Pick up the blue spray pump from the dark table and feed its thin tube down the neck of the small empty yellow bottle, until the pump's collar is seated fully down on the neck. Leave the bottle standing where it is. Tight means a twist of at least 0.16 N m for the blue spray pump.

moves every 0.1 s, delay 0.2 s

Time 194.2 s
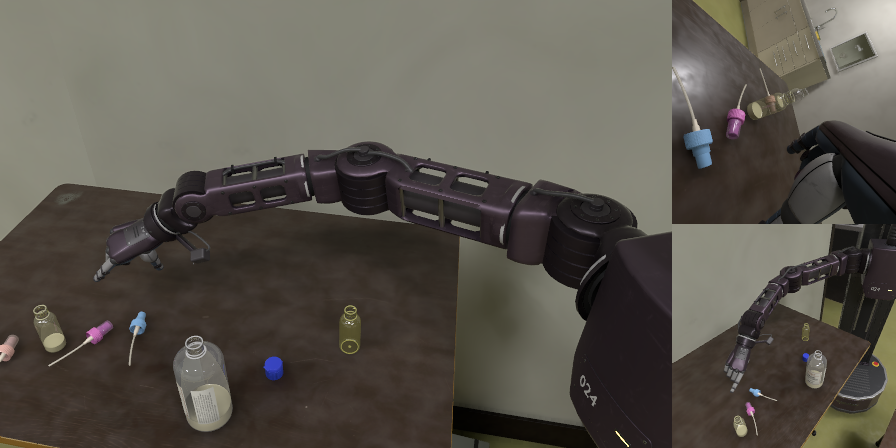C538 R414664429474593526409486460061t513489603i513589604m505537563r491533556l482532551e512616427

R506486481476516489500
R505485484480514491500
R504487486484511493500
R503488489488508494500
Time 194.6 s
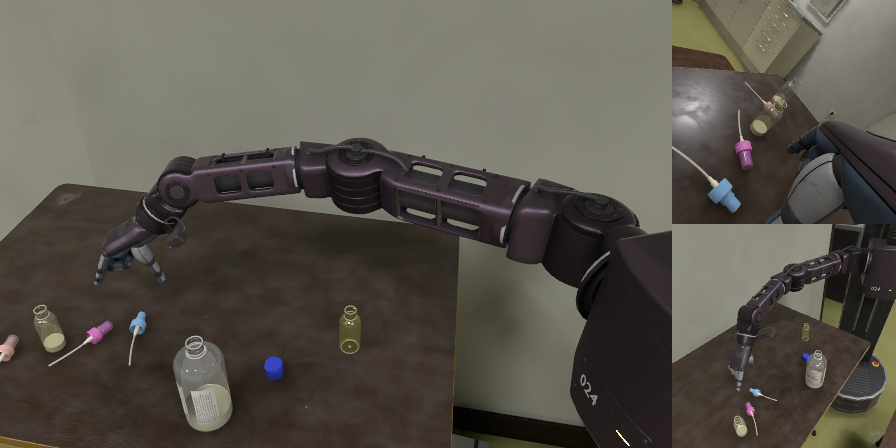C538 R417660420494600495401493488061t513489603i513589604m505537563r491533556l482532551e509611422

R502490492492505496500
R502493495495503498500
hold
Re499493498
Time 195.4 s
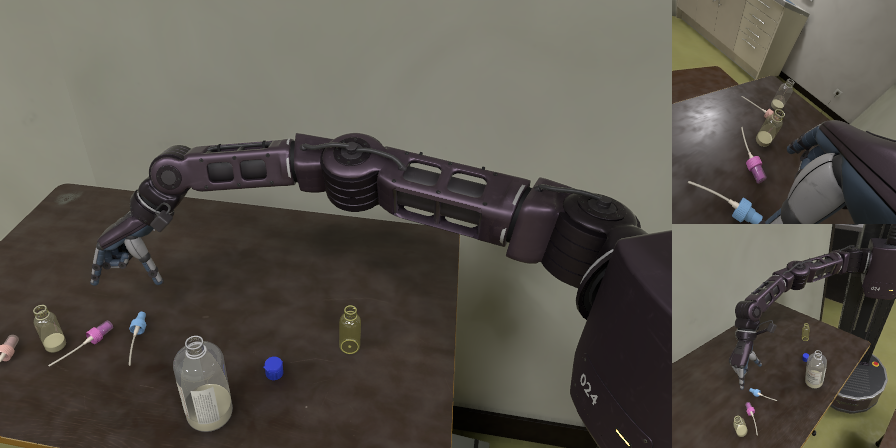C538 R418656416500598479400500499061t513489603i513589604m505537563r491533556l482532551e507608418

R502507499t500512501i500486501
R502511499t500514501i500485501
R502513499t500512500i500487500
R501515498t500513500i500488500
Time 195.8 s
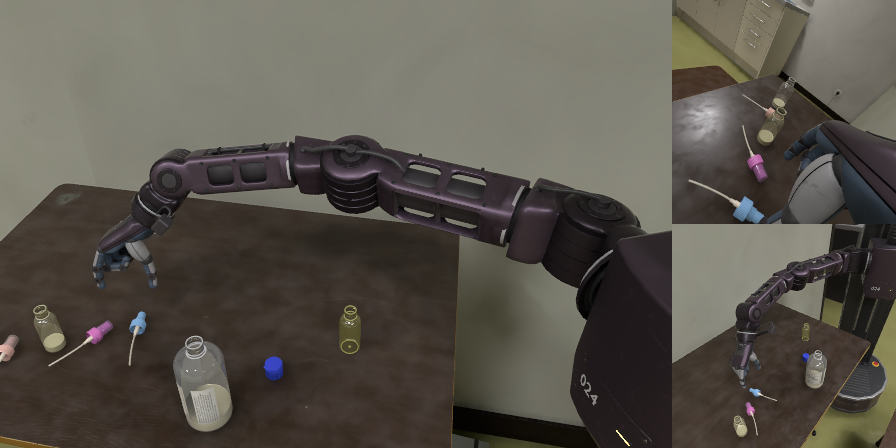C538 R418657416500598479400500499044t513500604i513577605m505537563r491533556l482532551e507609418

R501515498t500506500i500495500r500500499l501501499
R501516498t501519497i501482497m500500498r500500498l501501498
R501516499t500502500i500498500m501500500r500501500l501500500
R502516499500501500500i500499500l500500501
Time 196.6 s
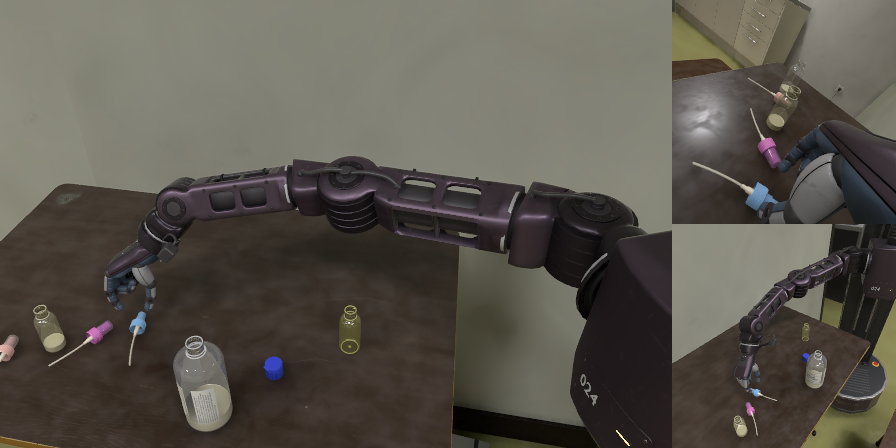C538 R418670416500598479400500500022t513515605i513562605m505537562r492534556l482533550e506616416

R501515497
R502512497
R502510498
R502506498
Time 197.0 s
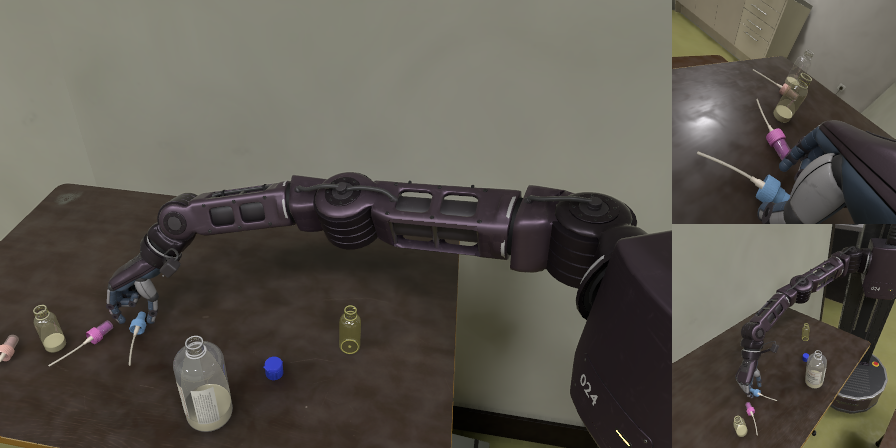C538 R418676415500598479400500500022t512515605i513563605m505537562r492534556l482533550e505620413

R501504498
R501501498
hold
hold
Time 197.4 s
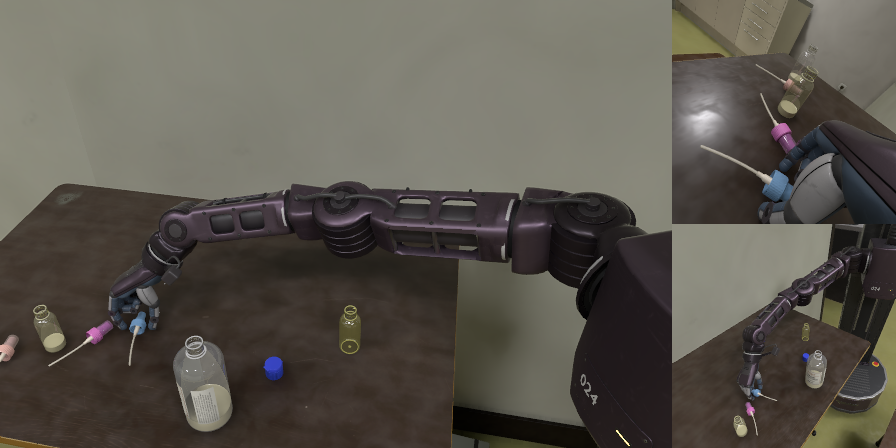C538 R418679414500598479400500500022t512515605i513563605m505537562r492534556l482533550e505623411

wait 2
Rt500506500i500495500
hold
Rt500506500
Rt500505500i500495500
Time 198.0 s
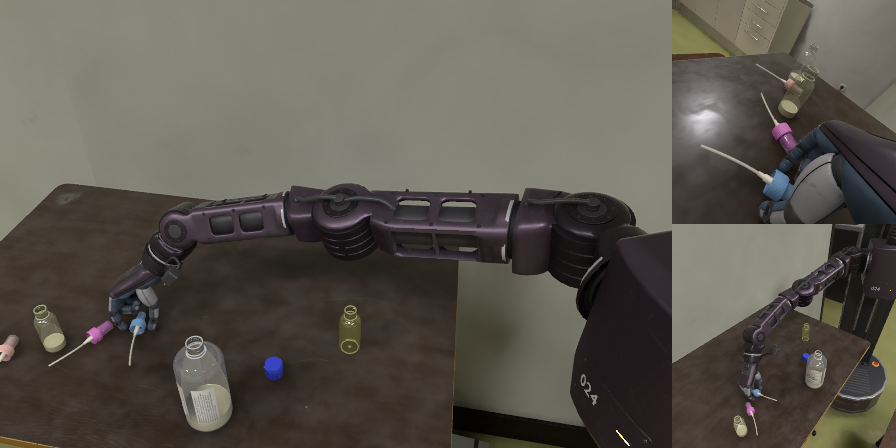C538 R418679414500598479400500500019t512518605i513561605m505537562r492534556l482533550e505623410

Rt500505500
Rt500504500i500495500
Rt500501499i500498499
Rt501505498i501494498m500500499r500500499l500500499
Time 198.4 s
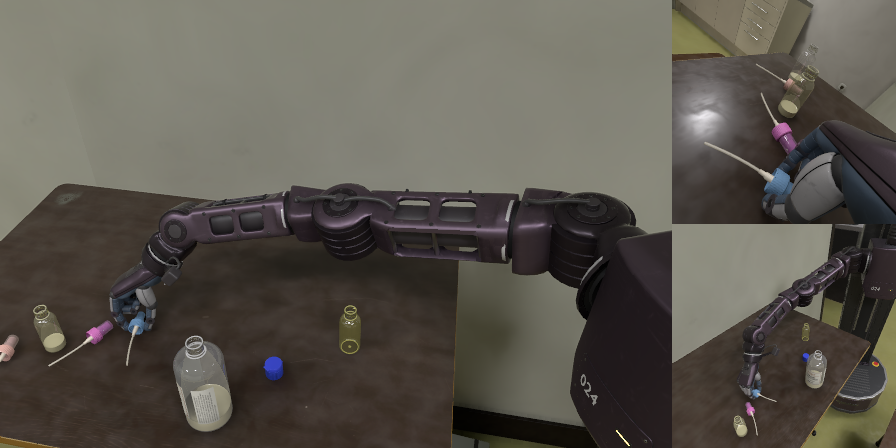C538 R418679414500598479400500500011t513523605i513557605m505537562r492534556l482533550e505623410

Rt501510497i502490497m500500497r500500497l500500498
Rt501512497i501489497
Rm500500497l501500498
Rm500500497r500500498l501501498
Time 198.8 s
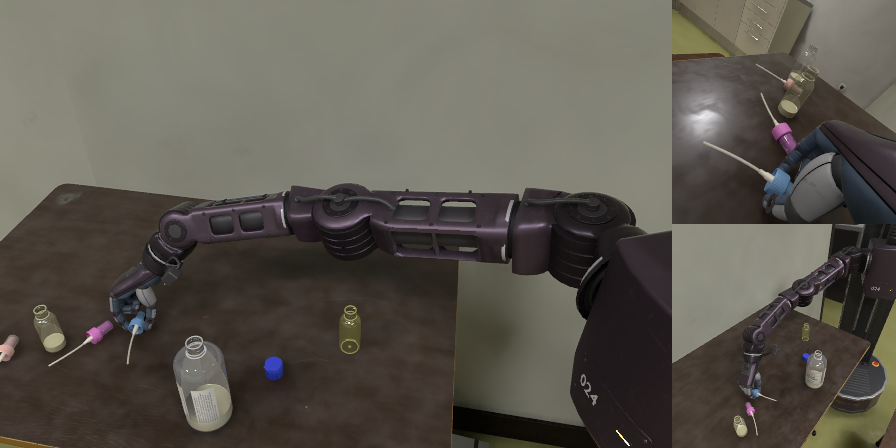C538 R418679414500598479400500500010t513524604i513555605m505537560r492534554l482533549e505623410

Rr500500498
Rm500500497r500500498l500500498
hold
Rm500500498r500500498l500500498
Rm500500498r500500498
hold
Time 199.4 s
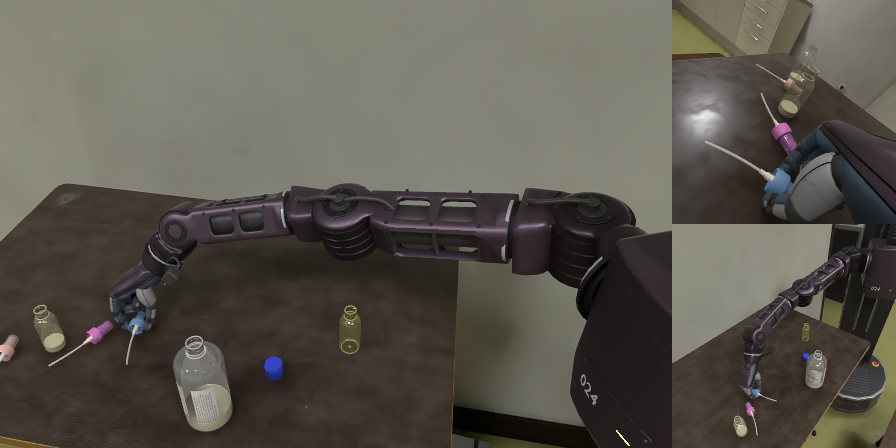C538 R418679414500598479400500500009t513524604i513555605m505537556r492533551l482533546e505623410

Rm500501498r500501498l500501498
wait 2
R502496499
R502490499r500501499e500492500
R501481500e499483498
R501474498e500476501
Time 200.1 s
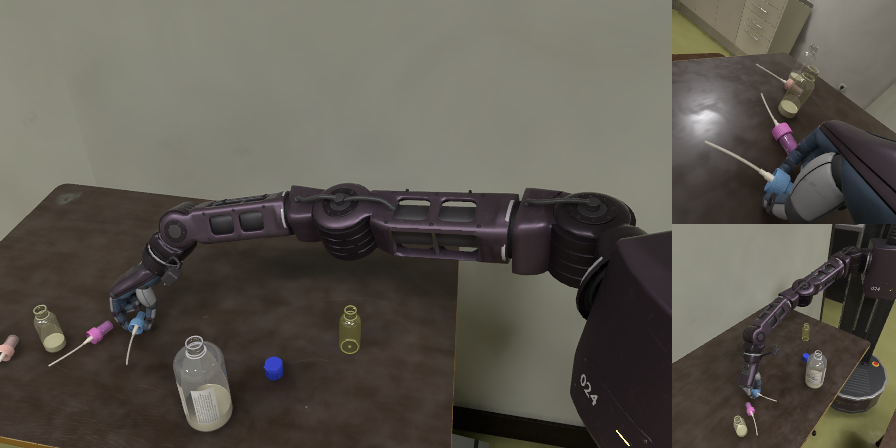C538 R418679414500598479400500500010t513524604i513555605m505538553r492534548l482535543e505623411

R502471499e502473507
R502471500e502473505
R502476499e500477499
R502484499e498485493
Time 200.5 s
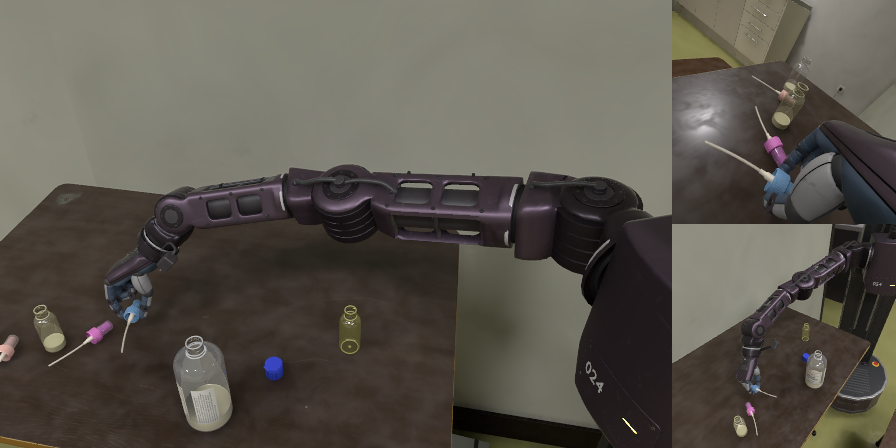C538 R417672414500598479400500500010t513524604i513555605m505538553r492535547l482535543e505615412

Re498494495
hold
hold
hold
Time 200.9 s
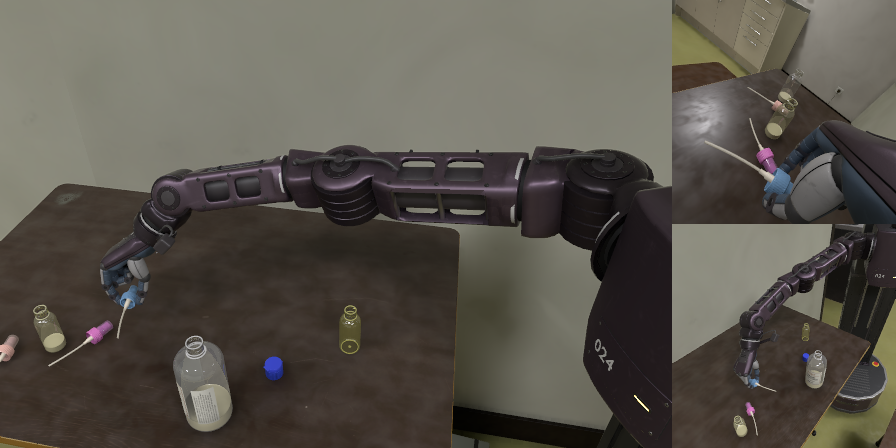C538 R418664414500598479400500500010t513524604i513555605m505538553r492535547l482535543e505608410

hold
R503494500503497503500
R510491499504495506500
R518487498505492509500
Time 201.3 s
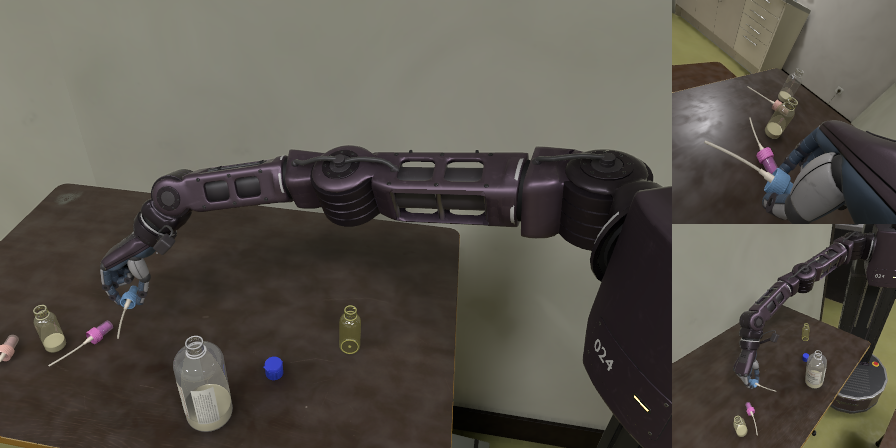C538 R418664414500598479400500500010t513524604i513555605m505538553r492535547l482535543e505608411

R524486496506490511500
R527484494507488512500e527474541
R529484493508487513500e529478536
R532484494508486513500e532486535
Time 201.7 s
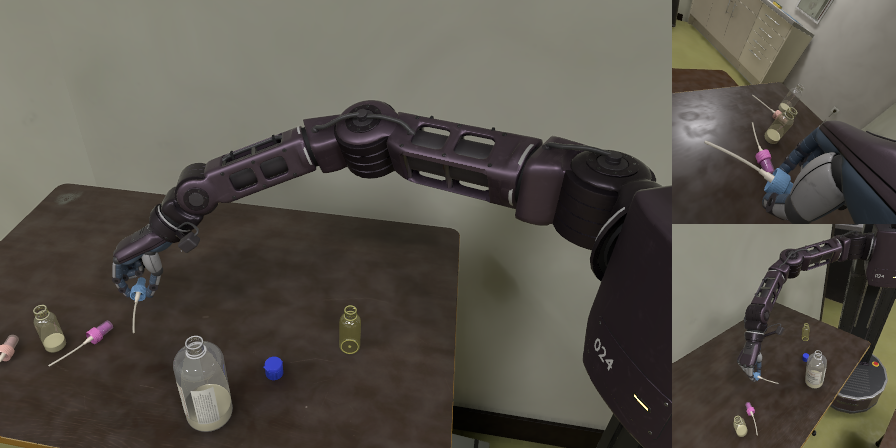C538 R423660414490599487401488489010t513524604i513555605m505538553r492535547l482535543e513600428

R533484494508486514500e534497534
R533483494508486514500
R533483494508486514500
R534483494508486514500
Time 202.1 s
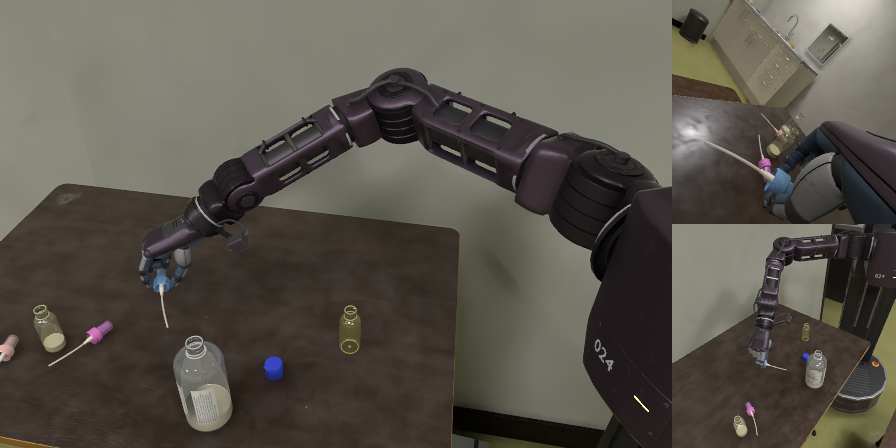C538 R434654413474596494408473470010t513524604i513555605m505538553r492535547l482535543e524594441

R534485495508487514500
R534486495508487514500
R535487495509487514500
R535488495509486514500
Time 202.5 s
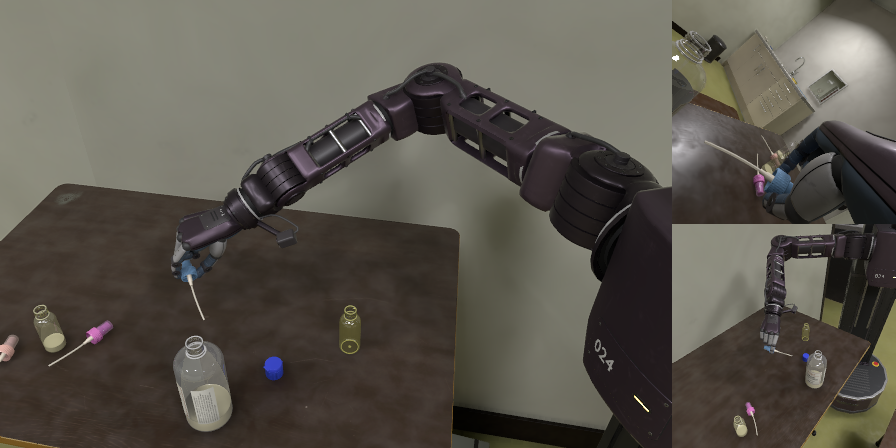C538 R446647412457590498421461452010t513524604i513555605m505538553r492535547l482535543e538596451

R535489496509486514500
R535490496508487514500
R534490496508487514500t500511497i502490497r499501500
R534491495508487514500
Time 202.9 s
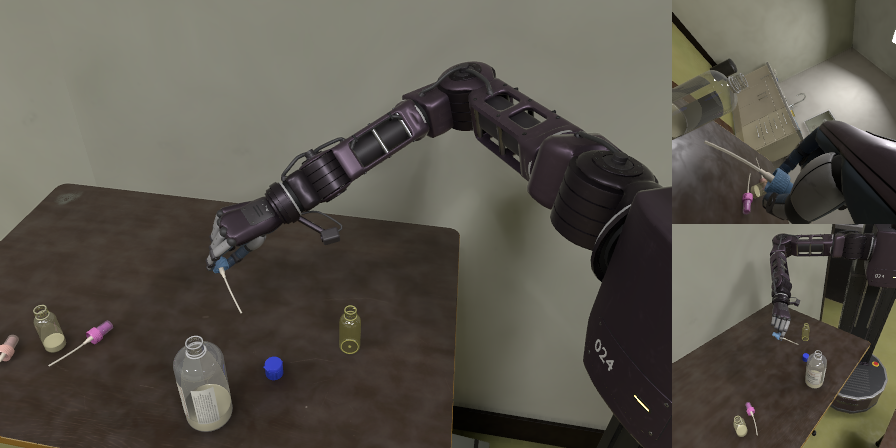C538 R459642411441581499440455434010t513524604i513555605m505538553r492535547l482535543e552598457

R534492496508487514500
R534493496508487514500
R533494497509486514500
R532496497509486513500
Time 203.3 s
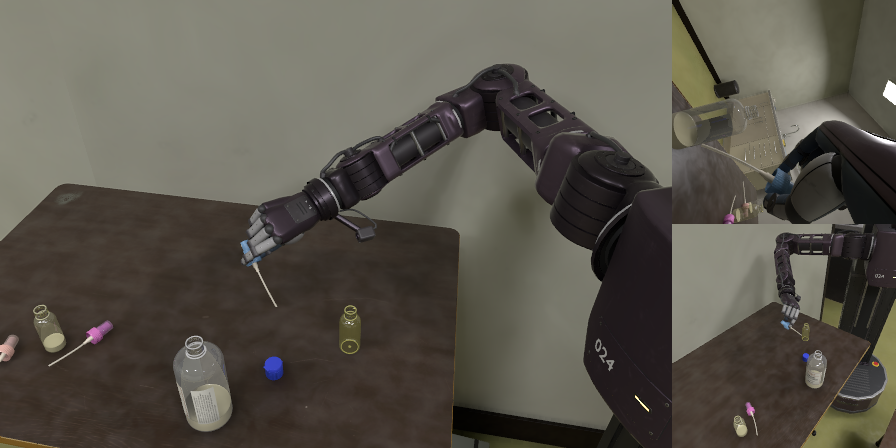C538 R471638410427568496461453421010t512524604i513555605m505538553r491536547l482535543e566600460

R532496497509487514500
R531497497508487514500e528499499
R531498497508487514500e526498498
R529500498508487513500e524497498
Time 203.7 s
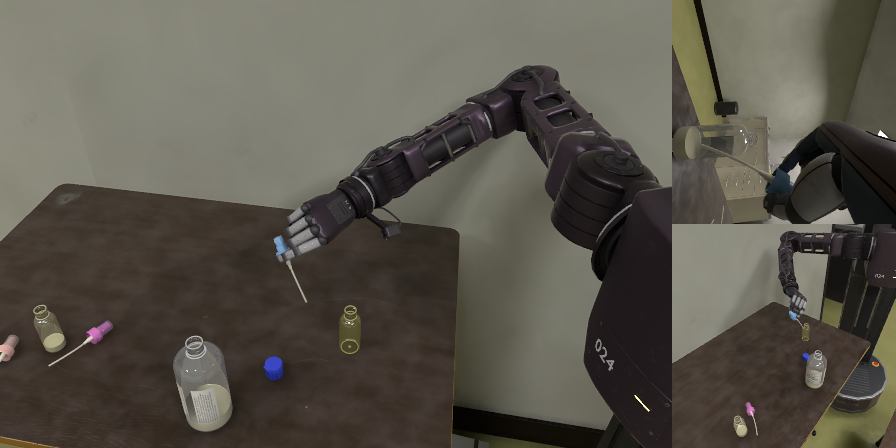C538 R483636409417554489484458411010t512524604i513555605m505538553r491536547l482535543e578601461

R528501498508487513500e522500497
R527502498509486514500e519503496
R526503498509487514500e518503496
R523504498508488513500
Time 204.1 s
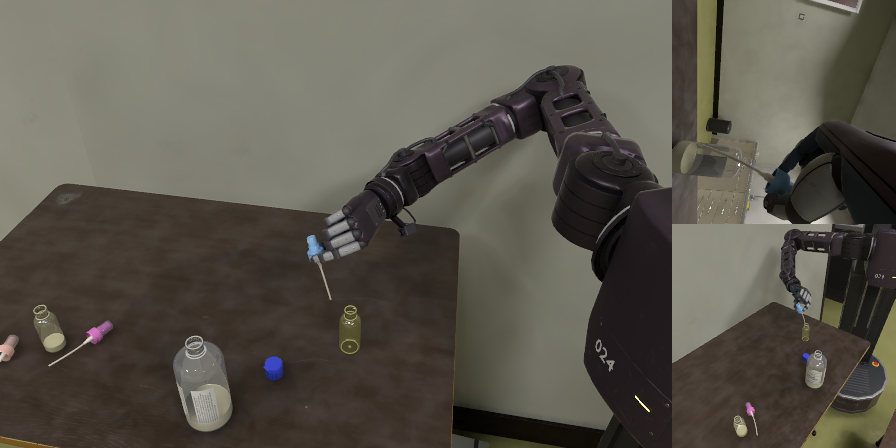C538 R495636408411540480506467406010t512524604i513555605m505538553r491536547l482535543e588600460

R519505498507489511500
R514504498505491508500
R509504498504494506500
R505502499
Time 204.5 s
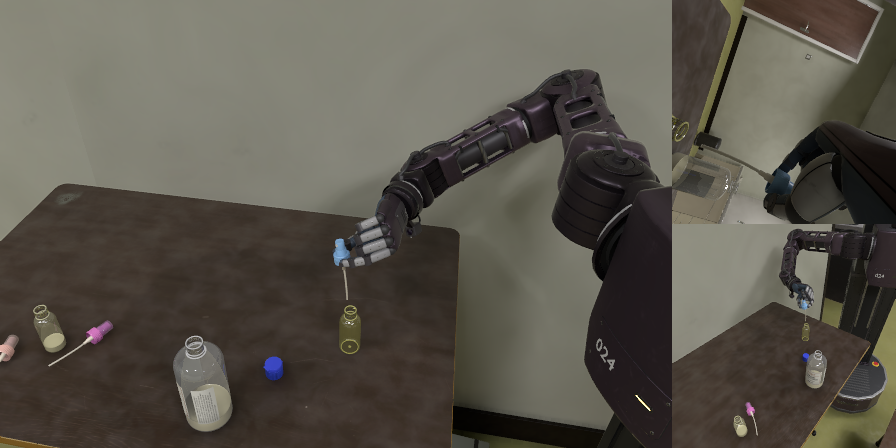C538 R503637407409528469526479406010t512524604i513555605m505538553r491536547l482535543e594601459

R502501499501499501500t502511497
R500500499
hold
hold
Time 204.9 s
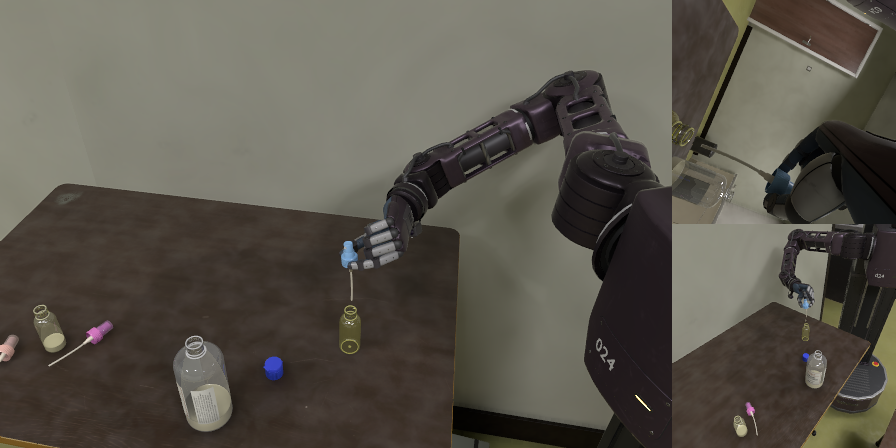C538 R505637407409525466530483406010t512524604i513555605m505538553r491536547l482535543e596602458

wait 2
R499500498
hold
R499499498
hold
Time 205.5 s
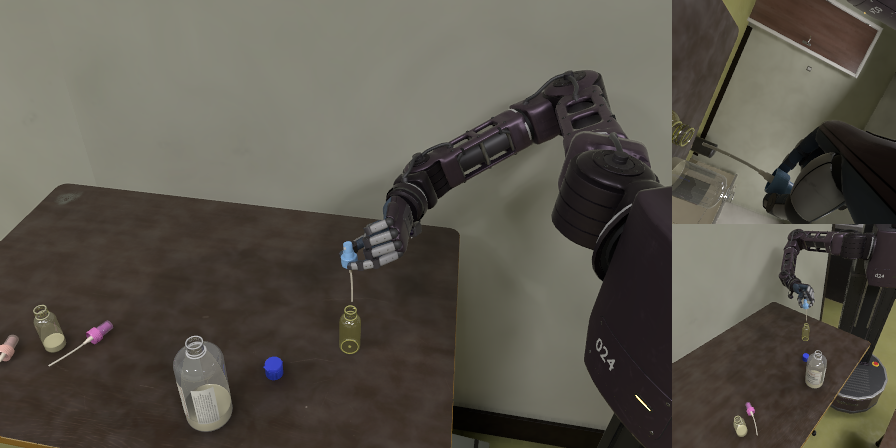C538 R505637407409525466530483406010t512524604i513555605m505538553r491536547l482535543e595602458

hold
hold
R499504499499500500500
R499508499497500499500
R499512499
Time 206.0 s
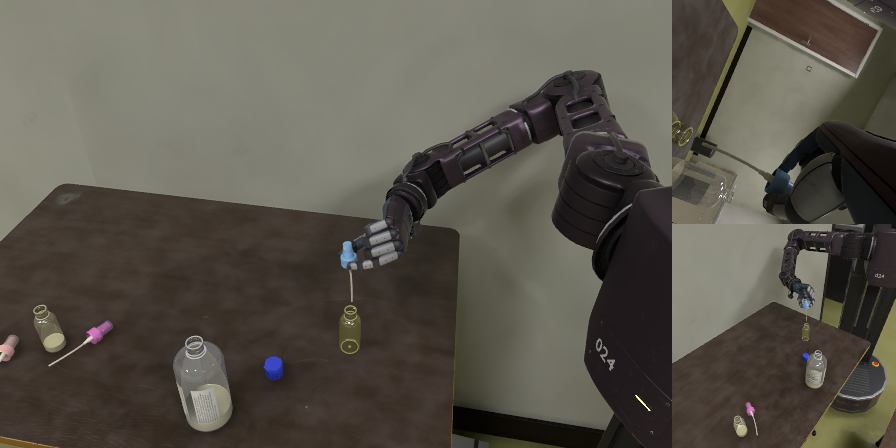C538 R505637407409525466530483406010t512524604i513555605m505538553r491536547l482535543e595602458

R500513499
R500515499
R500516499
R500518499
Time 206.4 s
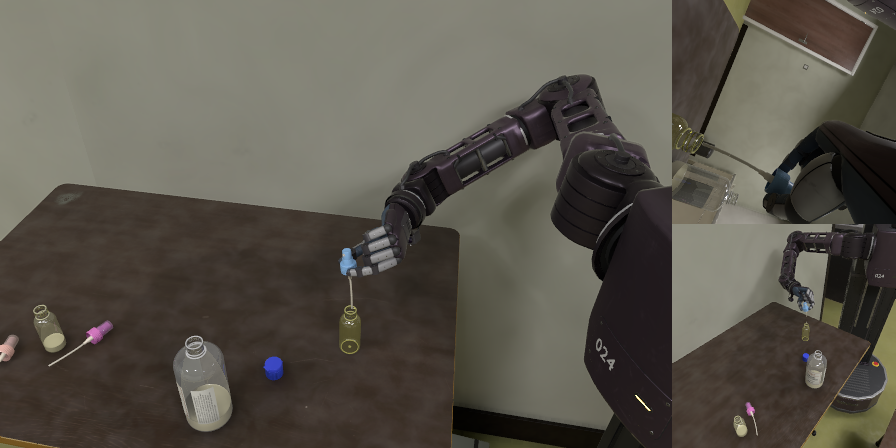C538 R505641407410525465530480407010t512524604i513555605m505538553r491536547l482535543e594604458

R500519498
R501520497
R501520497
R501520497
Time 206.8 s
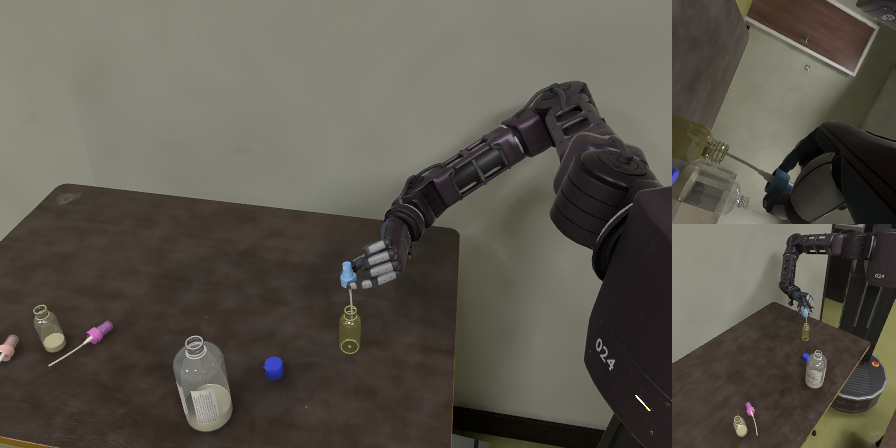C538 R505647407409525465530480407010t512524604i513555605m505538553r491536547l482535543e592607458

R501518497t503511497i501490498
R501514498
R500509499
hold
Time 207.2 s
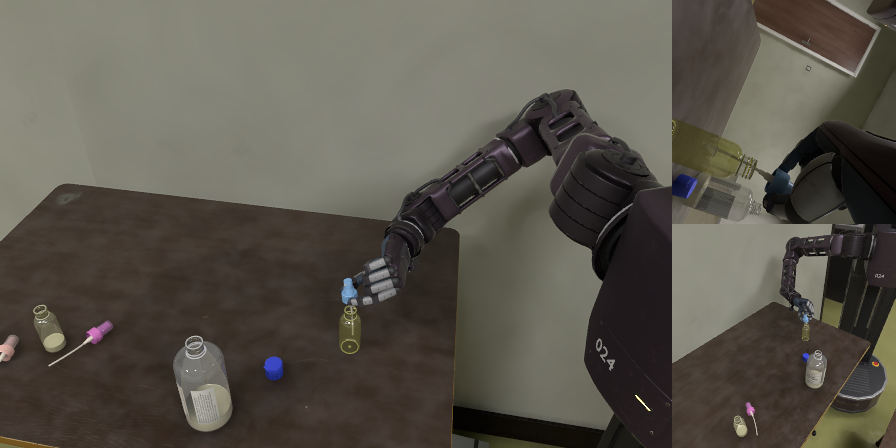C538 R506655406409525465530480407010t513524604i513555605m505538553r491536547l482535543e590610458

hold
Rt500511497
hold
hold
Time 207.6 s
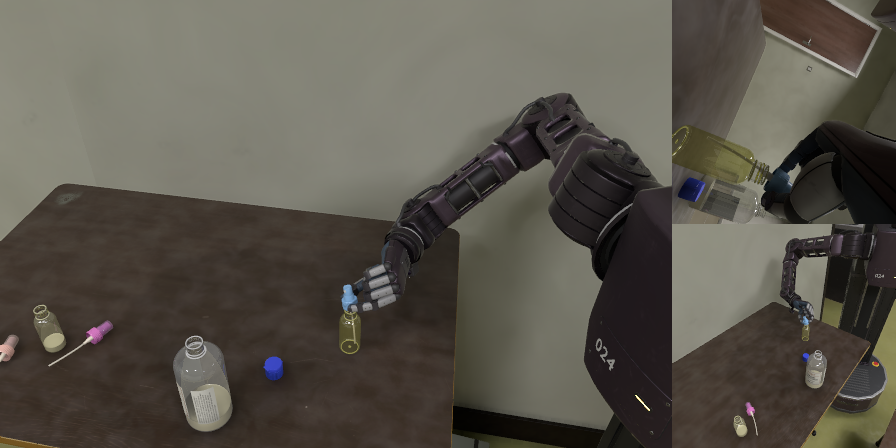C538 R506658406410525465530480407010t515524604i513556605m505538553r491536547l482535543e590612458

R500500499503500501500
R500501499505499503500
R500501499506499503500
R500501499505500503500
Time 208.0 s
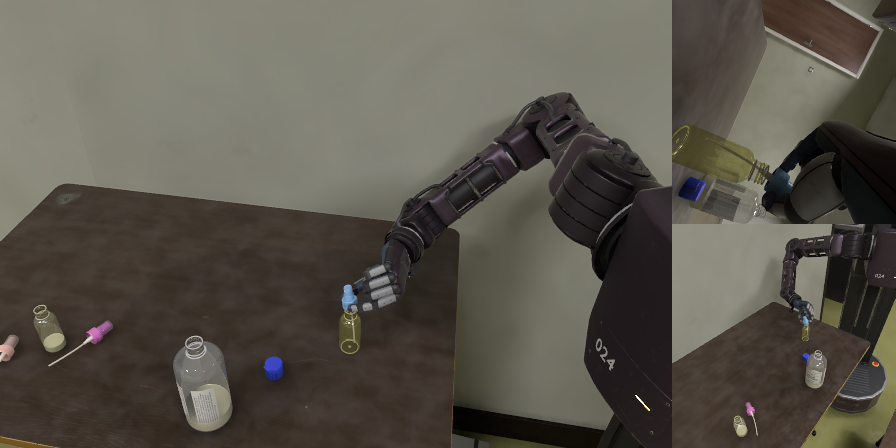C538 R506658406409525466530482406010t514525604i513556605m505538553r491536547l482535543e590611458

R500501498
Rt499510497
hold
R500500499
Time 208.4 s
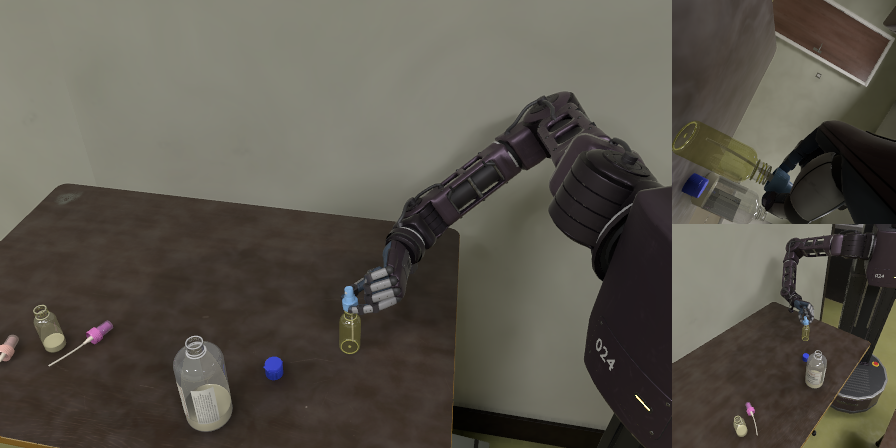C538 R506658406409523467531488406010t514525604i513556605m505538553r491536547l482535543e590611458

hold
hold
R499500499497500499500e492494503
R498501500494500498500e483489505
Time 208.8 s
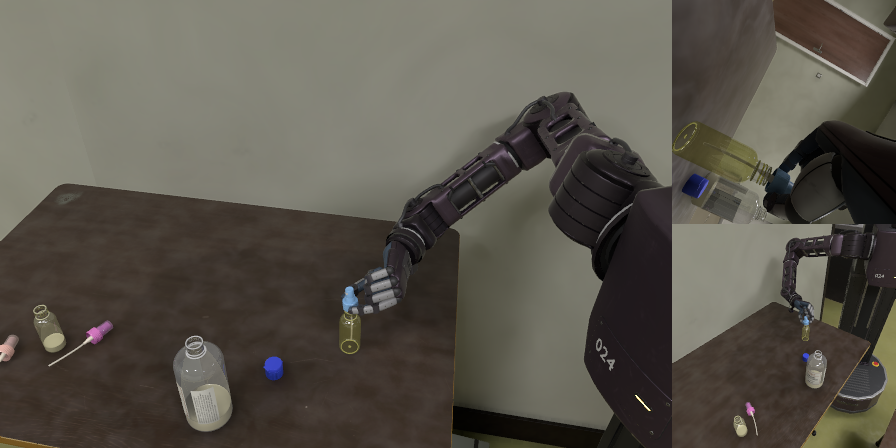C538 R506658406409523467531488406010t512525604i513556605m505538553r491536547l482535543e590611458

R498502500494500498500
Re486491503
R500501498499500499500
R501501497
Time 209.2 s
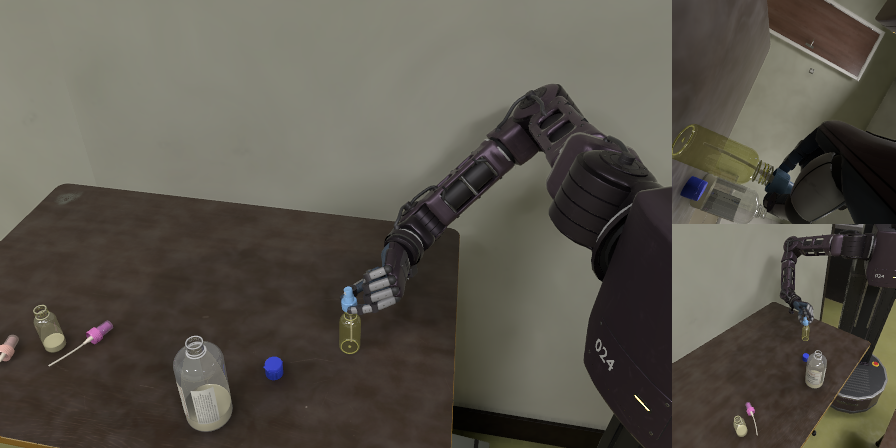C538 R505659406409523465531481407010t512525604i513556605m505538553r491536547l482535543e586608459

R501500497
R501500497e499497501
R501500497501500501500
R500501497503500502500
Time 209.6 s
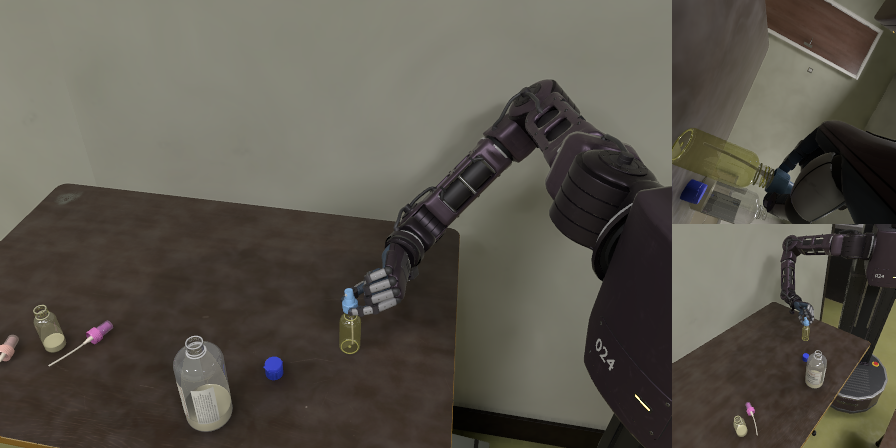C538 R506659405409524465531481407010t512525604i513556605m505538553r491536547l482535543e584607460

R500501498506500504500
R500501499508500505500
R500501499510500505500
R500501499509500505500
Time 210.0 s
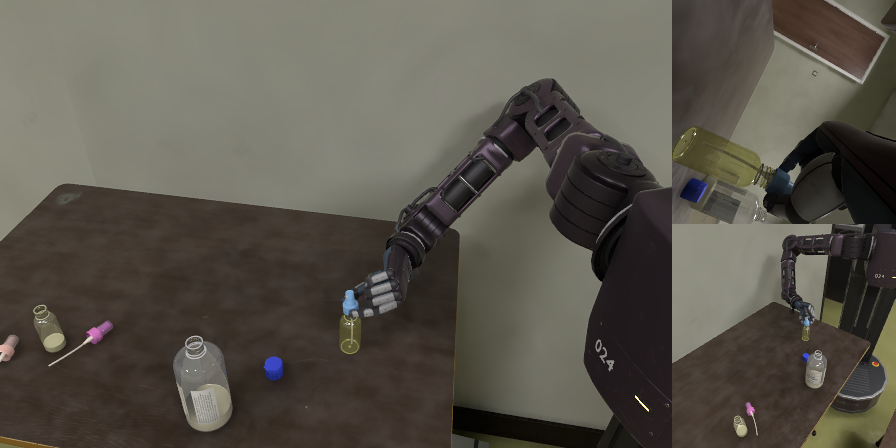C538 R506659405408522466531486406010t512525604i513556605m505538553r491536547l482535543e584606460

R500501499506500504500
hold
R500500499501500500500
hold
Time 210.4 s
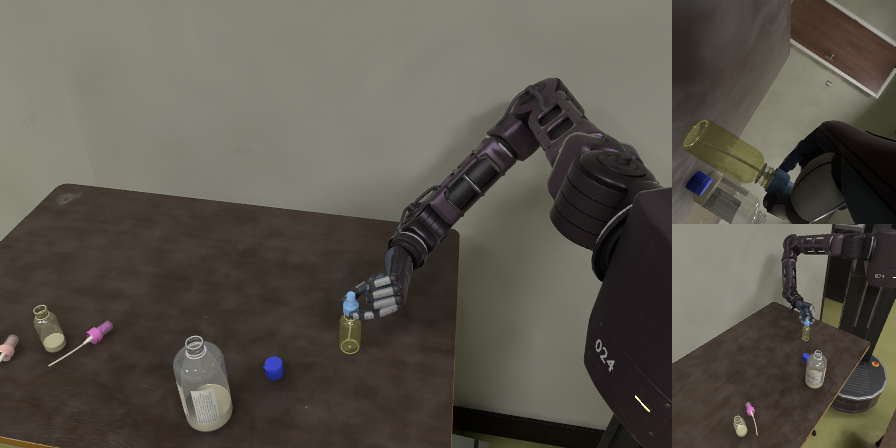C538 R506660405407520469532498405010t512525604i513556605m505538553r491536547l482535543e585606460

hold
hold
R499501500501500500500
R499503500502500501500
R499503500502500501500
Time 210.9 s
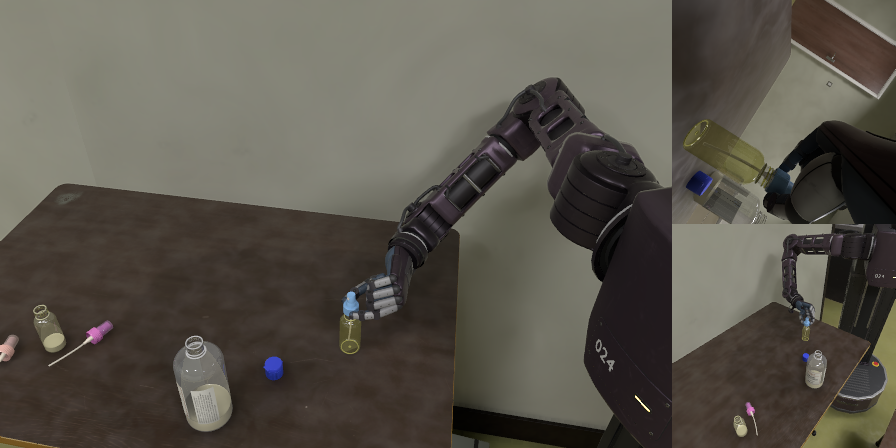C538 R506660405407520469532498405010t512525604i513556605m505538553r491536547l482535543e586606460

R500503499
hold
Rt502510497i502489496
hold
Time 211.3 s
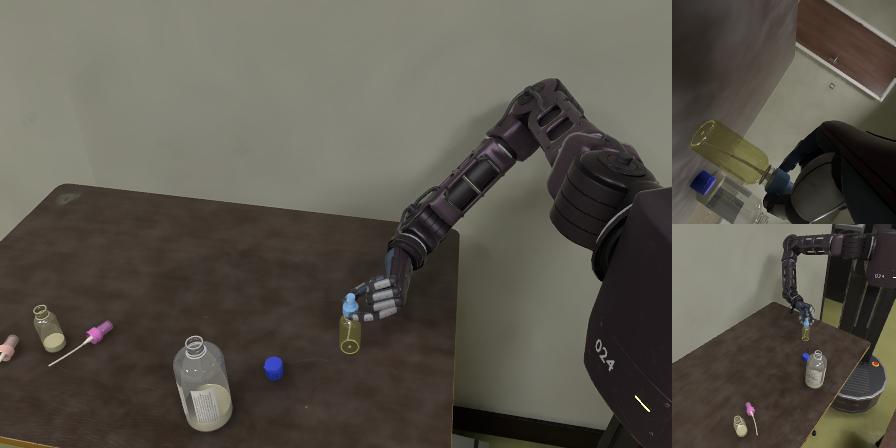C538 R506661405407520469532500405010t512525604i513556605m505538553r491536547l482535543e585606460

hold
hold
Rt500505499i500495499
Rt499500500i500500501
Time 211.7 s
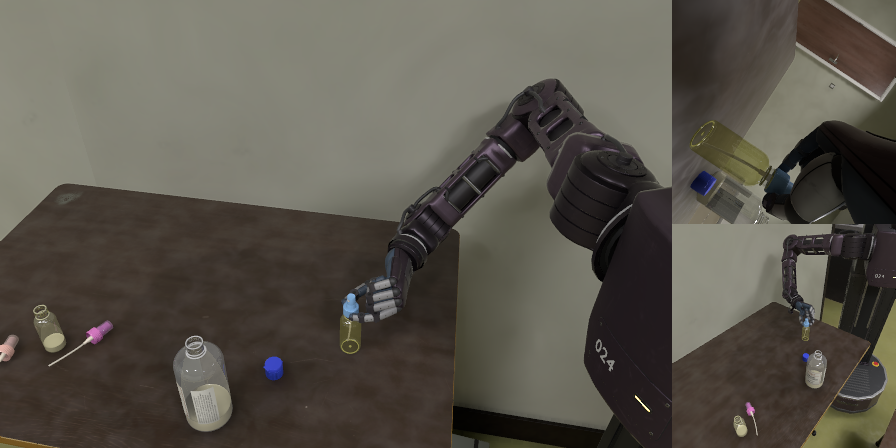C538 R506661405407520469532500405010t513524604i513555605m505538553r491536547l482535543e585606460

Rt500498500i500502500
Rt500496500i500504500
Rt500492500i500507500m500499502r500500501l500500501
Rm500499506r500499504l501498502
Rm500498506r500499503l500499504
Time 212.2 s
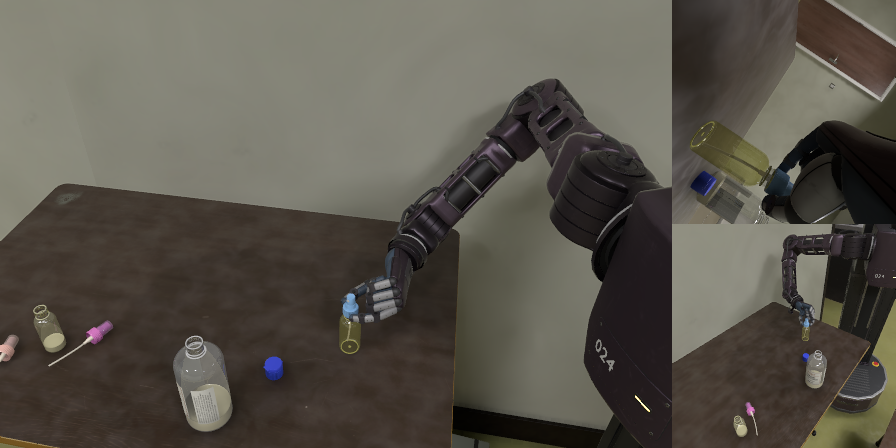C538 R506661405407520469532500405014t513522604i513557605m505538553r491536547l482535543e585606460

Rm500500506r500499505l500499503
Rm500500504r500499504
Rr500499504l500500501
Rm500500502l501500501
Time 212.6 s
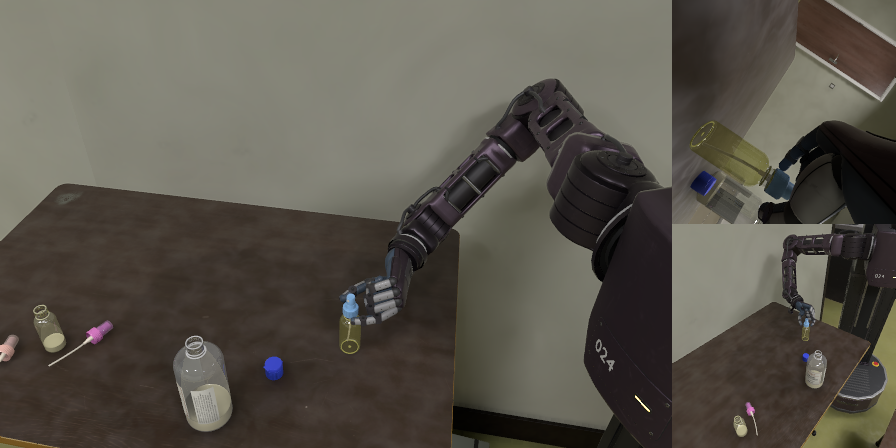C538 R506661405407520469532500405022t512515604i513563605m505536559r491535551l482533546e585606460

Rl501500501
R500499499501501498500l501500501
R500497498502504494500l500500501
R500495498503507489500l500500501
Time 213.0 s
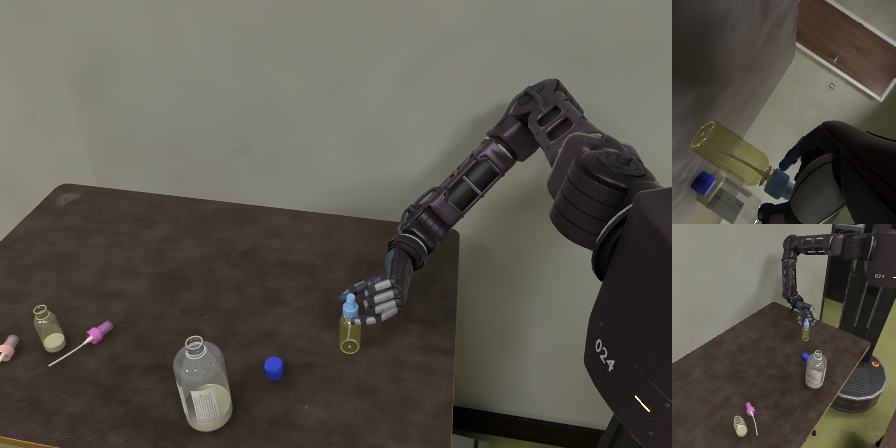C538 R506661405407520469532500405023t512515604i513563605m505536562r491534555l482533548e585606460

R501492497504509484500l500500501
R501491497504510481500l500500501
R500490497503511479500l500500501
R499491497502510478500
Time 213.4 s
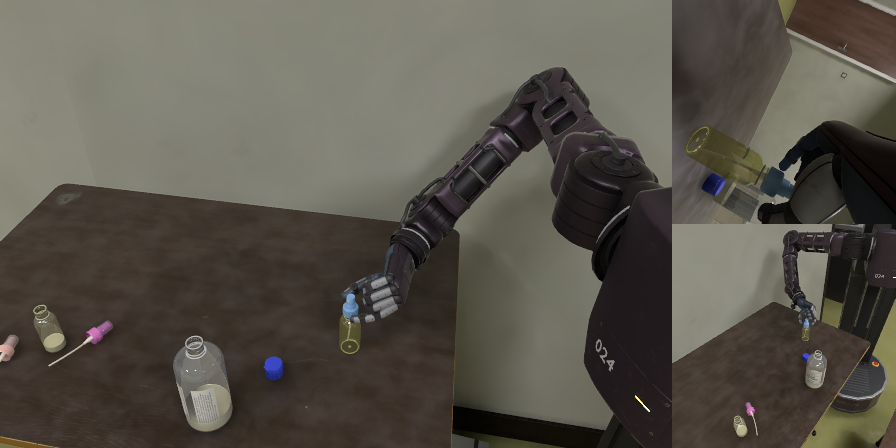C538 R506659405409536479523500403023t512515604i513564605m505536562r491534555l482533549e587602460

R499491498502509478500
R499492498502508478500
R498494498501507478500
R497496498501505478500
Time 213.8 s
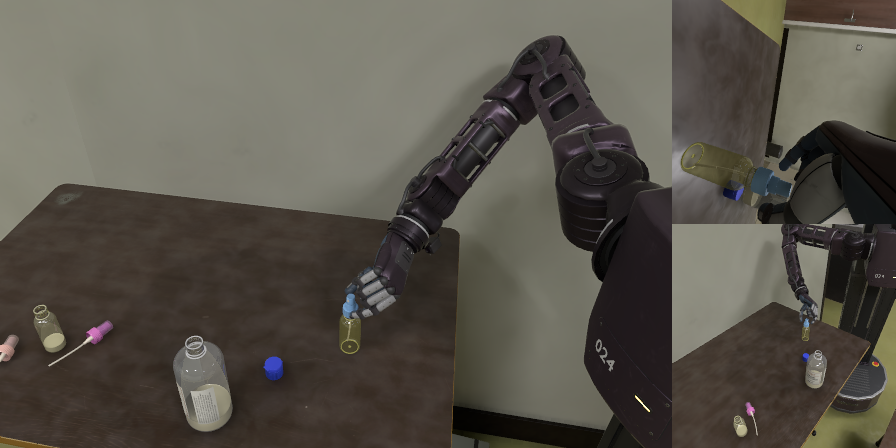C538 R507657405421561491510499400023t512515604i513564605m505536562r491534555l482533549e582589460

R496497498500503478500
R496498499500501478500
R496498499500499477500e457466480
R497498499500495477500e455469476
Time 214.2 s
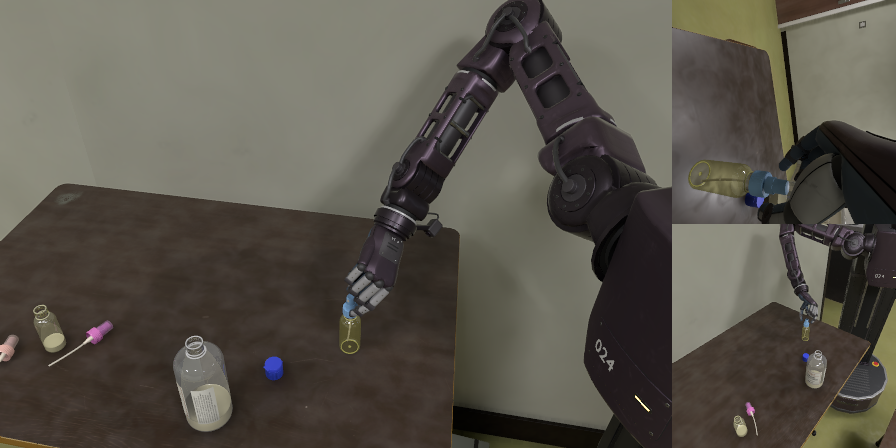C538 R507656405442581497503498400023t512515604i513564605m505536562r491534555l482533549e569574457

R497498499501491477500
R496499498502487478500
R496499498503483479500
R497499498504478480500
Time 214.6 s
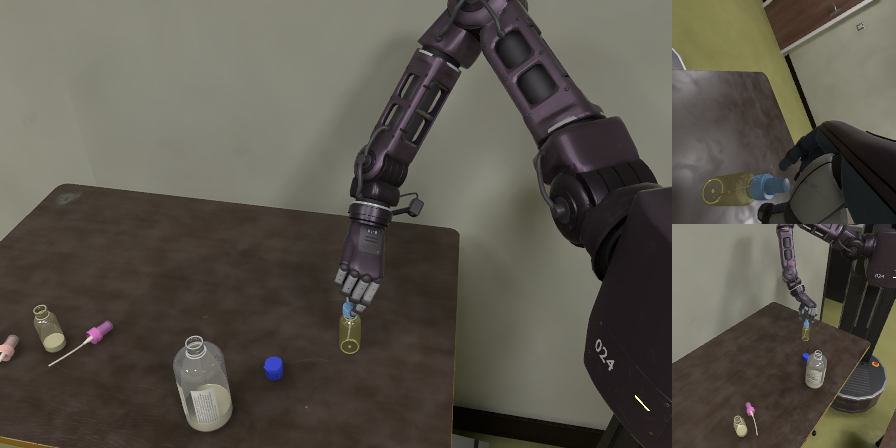C538 R506655405469595494510497401023t512515604i513564605m505536562r491534555l482533549e552561448

R497499499505471482500
R498500498506464485500
R498500498506457488500e463512473
R500500498506452492500e473517484
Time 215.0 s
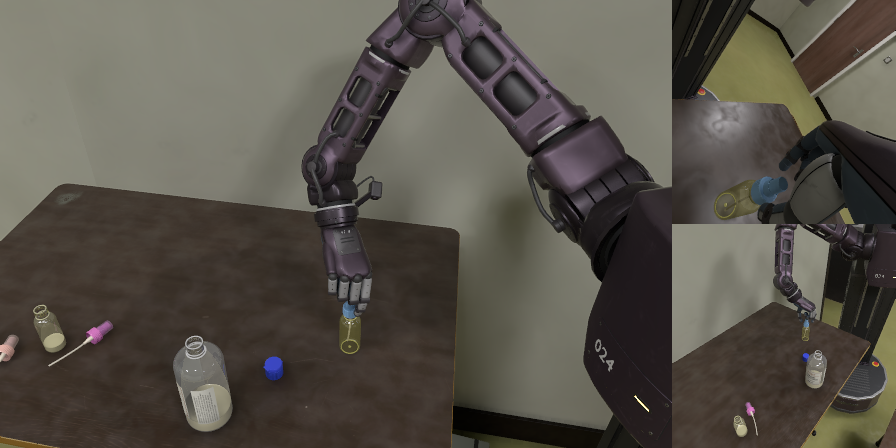C538 R506655405496600495540497408023t512515604i513564605m505536562r491534555l482533549e533557436

R500500499506448495500e477515484
R500500500504444498500e479510482
R500499499501442499500
R500499499499441500500
